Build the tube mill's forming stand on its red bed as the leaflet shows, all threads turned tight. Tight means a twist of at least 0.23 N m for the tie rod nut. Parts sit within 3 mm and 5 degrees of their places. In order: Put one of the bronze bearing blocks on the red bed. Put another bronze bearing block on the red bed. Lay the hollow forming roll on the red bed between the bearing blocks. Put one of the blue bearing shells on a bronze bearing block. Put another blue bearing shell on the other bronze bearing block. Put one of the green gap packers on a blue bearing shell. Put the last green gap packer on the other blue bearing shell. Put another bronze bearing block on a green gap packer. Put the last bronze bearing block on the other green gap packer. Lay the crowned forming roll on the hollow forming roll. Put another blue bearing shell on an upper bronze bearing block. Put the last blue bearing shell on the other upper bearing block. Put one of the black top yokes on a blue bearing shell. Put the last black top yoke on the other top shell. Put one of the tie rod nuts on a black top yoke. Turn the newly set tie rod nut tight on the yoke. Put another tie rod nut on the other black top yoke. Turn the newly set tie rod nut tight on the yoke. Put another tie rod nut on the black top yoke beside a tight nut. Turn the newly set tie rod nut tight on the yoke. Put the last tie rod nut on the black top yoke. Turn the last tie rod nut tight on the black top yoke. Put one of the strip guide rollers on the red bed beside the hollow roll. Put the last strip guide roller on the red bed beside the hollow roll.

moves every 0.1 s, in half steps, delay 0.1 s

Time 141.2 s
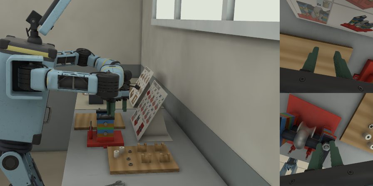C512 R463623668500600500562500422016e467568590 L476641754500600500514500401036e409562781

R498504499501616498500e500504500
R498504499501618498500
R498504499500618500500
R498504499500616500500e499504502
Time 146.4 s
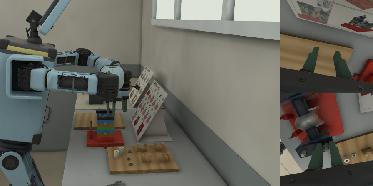C512 R463624668500600500600500493016e467569590 L476640754500600500515500401036e409562781

R501502498500616500500
R501502498498616499500
R498502499499616497500e500500500
R498502499501616498500
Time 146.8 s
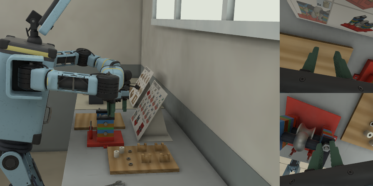C512 R463624668500600500558500418016e467570591 L476641754500600500515500401036e409562781

R498502499501616498500
R498502499500616500500e500502500
R500502500501616498500
R500502500499616497500
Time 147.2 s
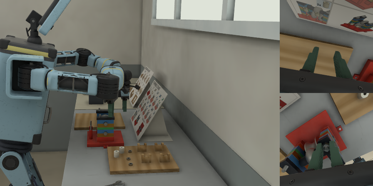C512 R463624668500600500473500404016e467570590 L476641754500600500515500401036e409562781

R500502500500604500500
R500502500501588498500e500502500
R500502500501552498500
R500500500500518500500
